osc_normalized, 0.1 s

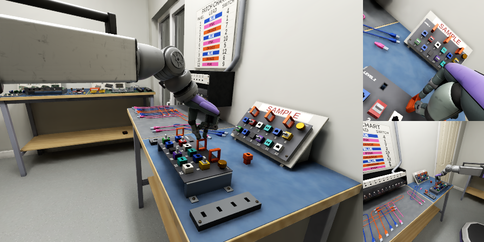R 701 366 94, 0 1 -100, 99 16 0, 0, tips 15 39 122, 16 60 122, 6 37 87, -9 32 78, -18 32 70. Base. Camera 530 -89 285, 22 93 -29, 97 -23 2

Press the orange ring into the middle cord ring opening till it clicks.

[0.005, 0.002, 0.040, 0.000, 0.000, 0.000, 0.85, 0.000, -0.066, 0.000, -0.002, 0.017, 0.002, 0.000, 0.000, 0.000, 0.000, 0.000, 0.000, 0.000, 0.000, 0.000, 0.000, 0.000, 0.000]
